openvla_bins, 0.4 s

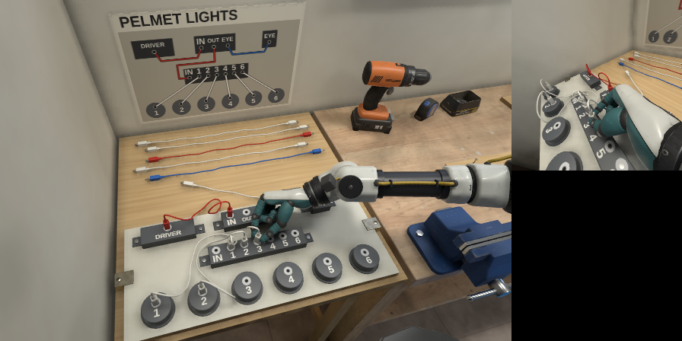R 9 142 704, -46 88 5, -84 -46 30, 0, tips 15 37 124, 16 57 126, 7 45 63, -10 43 56, -22 42 51. Base. Camera 677, 4 -67 -74

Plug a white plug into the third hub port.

128 130 129 128 128 128 1 129 128 127 128 128 127 128 128 127 128 128 127 128 128 128 128 128 128
